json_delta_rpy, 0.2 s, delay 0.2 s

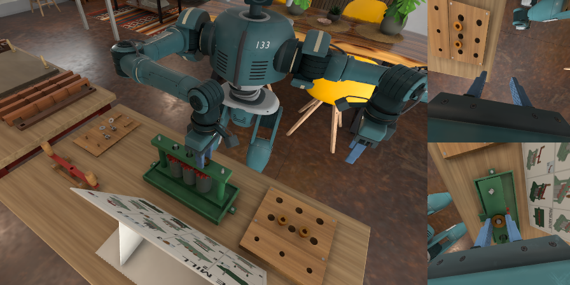R 462 19 978, 0 0 -100, 99 -16 0, 29. L 310 387 1028, 1 0 -100, -99 16 -1, 51. Base. Camera 846 181 1475, -66 -24 -72, -38 92 5

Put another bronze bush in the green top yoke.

{"right": {"position": {"x": -1.0, "y": -0.3, "z": 11.4}, "grip": 0.37}, "left": {"position": {"x": 10.8, "y": -7.2, "z": 1.5}, "grip": 0.40}}
